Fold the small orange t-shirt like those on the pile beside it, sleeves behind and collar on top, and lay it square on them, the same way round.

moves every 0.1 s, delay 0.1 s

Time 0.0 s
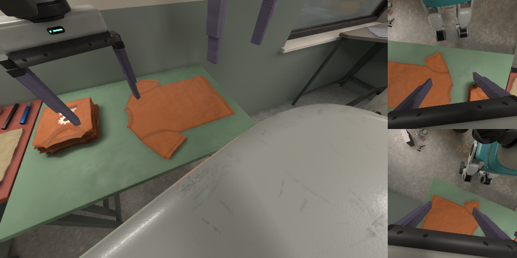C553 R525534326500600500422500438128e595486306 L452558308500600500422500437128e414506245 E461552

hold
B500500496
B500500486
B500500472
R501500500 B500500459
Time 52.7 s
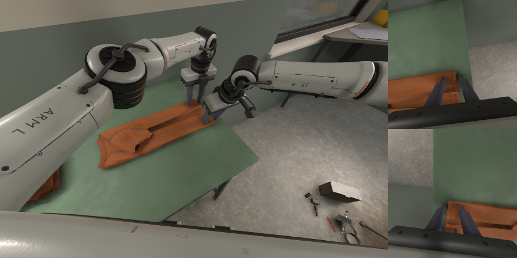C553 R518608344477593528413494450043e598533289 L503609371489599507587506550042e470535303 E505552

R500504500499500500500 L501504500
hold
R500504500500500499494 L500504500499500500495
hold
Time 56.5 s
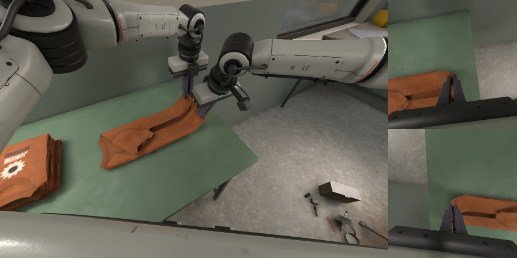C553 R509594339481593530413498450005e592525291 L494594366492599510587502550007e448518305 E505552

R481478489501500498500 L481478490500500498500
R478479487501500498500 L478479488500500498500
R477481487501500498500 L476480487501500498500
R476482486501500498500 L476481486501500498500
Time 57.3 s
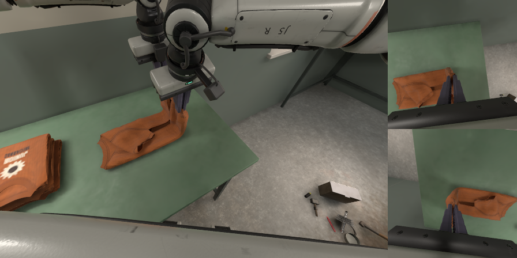C553 R490577328487593534413505450005e573513293 L475577355499599513587494549007e419504297 E505552

R478493487500500499500 L478493487500500499500
R480495489501500499500 L480495489500500499500
R483496490501500499500 L482497490500500499500e481498488
R486498491 L485498492500500499500e485497489
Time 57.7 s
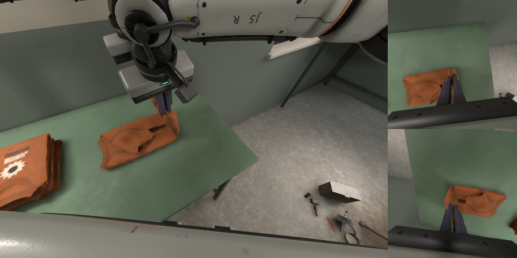C553 R480573322489593535413508451005e563510293 L465573349501599515587492549006e407503291 E505552

R492499495500500499500 L492498495
R497500499
L500500500
hold
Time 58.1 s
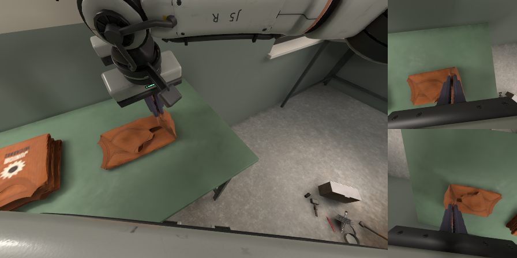C553 R476573320490593535413509451005e558509292 L461573347502599515587491549006e403502288 E505552

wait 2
R501500500 L501500501 B500500501
B500500502
R502500500 L502500500 B500500504
R502500501 L503500500 B500500506
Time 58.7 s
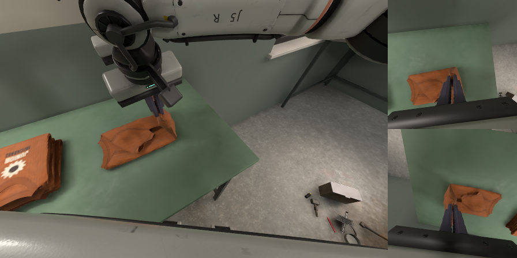C553 R476573320490593535414509451005e558509292 L461573347502599515587491549006e403502288 E505552

R503500501500501500500 L504500501500501500500 B500500507
R504500501 L505500502 B500500509
R506500501500502500500 L506500502500501500500 B500500510
R507500501 L508500502500502500500 B500500512
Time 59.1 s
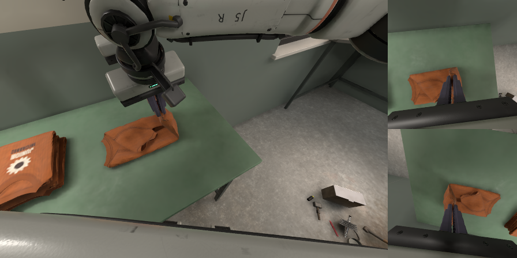C553 R478573320490593535413509452005e560509292 L463573347502599515587491548006e405502289 E505552

R508500502500502500500 L510500503500502500500 B500500513
R508500502500502500500 L511500503501502500500 B500500515
R509500502500503500500 L512500503501503500500 B500500516
R511500502500503500500 L513500503500503500500 B500500517
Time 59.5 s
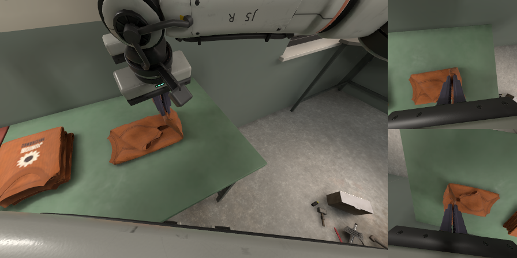C553 R481573321491593536411509454005e563508292 L468573348502599515589491545006e408502291 E505552

R512500502500503500500 L515500504500503500500 B500500518
R513500501500503500500 L516500504500503500500 B500500519
R514499501500504499500 L516500503500503500500 B500500520
R514500502500504499500 L518500503500504500500 B500500521
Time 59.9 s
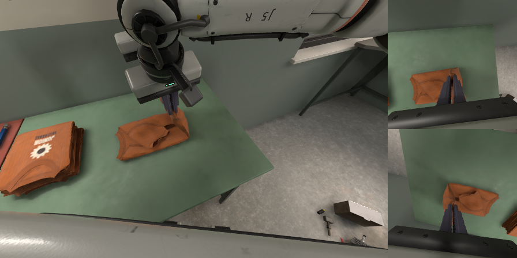C553 R487573322493593536409509459005e567508292 L474573350503599515591491541006e413502294 E505552

R515500502500504500500 L519500503500504499500 B500500521
R516500501500504500500 L520500503500504499500 B500500522
R516500501500504500500 L521500503501504500500 B500500523
R516500501500504500500 L521500503501505500500 B500500523
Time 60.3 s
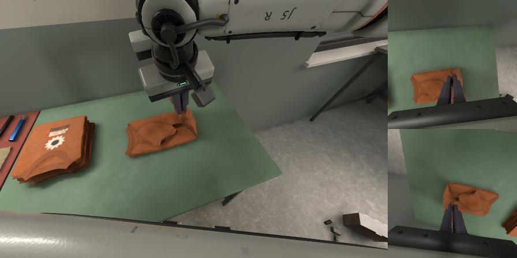C553 R494573322496593537407509465005e572508291 L483573351504599514593491535006e420503297 E505552

R518500501499505500500 L521500503500505500500 B500500523
R518500500499505500500 L522500502500504500500 B500500524
R518501499500505500500 L523500501500504500500 B500500524
R518500499500505500500 L522500501500505500500 B500500524
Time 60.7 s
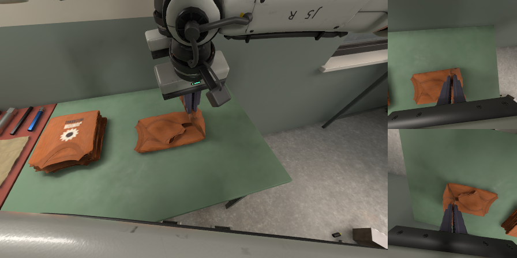C553 R502573323498593536405509471005e578508290 L493573352505599514595491528006e428503299 E505552

R518500500500505499500 L523500501500505500500 B500500524
R518500500500505499500 L523500500501505499500 B500500523
R518500498500504500500 L523500500501504499500 B500500523
R518500498500504500500 L523500500500504500500 B500500523
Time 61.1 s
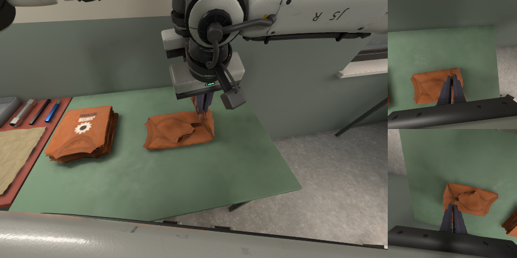C553 R510573323501593537403509479005e584507288 L503573352507599514597490521006e436505301 E505552

R517500498500505500500 L523500499500505500500 B500500522
R517500498500505500500e512497494 L522500499500505500500 B500500521
R517500497500504500500e513496493 L521500499500504500500 B500500520
R516500497499504500500 L520500498500504500500 B500500520
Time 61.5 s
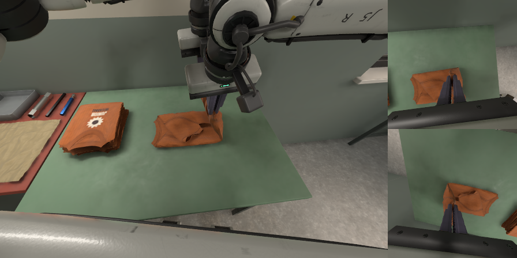C553 R518573322503593537401509486005e590507286 L513573352507599513599491514006e445506302 E505552

R515500497499504500500 L519500498500504500500 B500500519
R514500498500504499500 L519500498501504500500 B500500518
R514500497500504499500 L519500497501504500500 B500500516
R514500497500504500500 L517500497500503500500 B500500515
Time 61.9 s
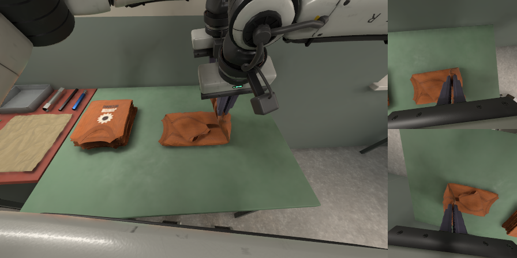C553 R524573320506593536401510492005e594507284 L522573351508599513599491508006e453507302 E505552

R513500497500504500500 L516500498500503499500 B500500514
R511500497500503500500 L515500498500503499500 B500500513
R510500497500502500500 L513500497500503500500 B500500511
R510500498500502500500 L512500497500503500500 B500500510
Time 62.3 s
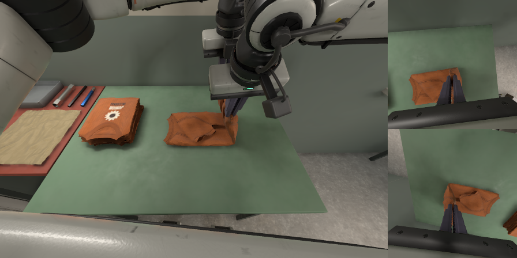C553 R530573319507593536400509497005e599507282 L529573350509599512599490503006e459509301 E505552

R508500498500503500500 L511500498500502500500 B500500508
R507500498 L509500498500502500500 B500500506
R506500498500501500500 L508500498 B500500505
R505500498500501500500 L506499499501501500500 B500500504
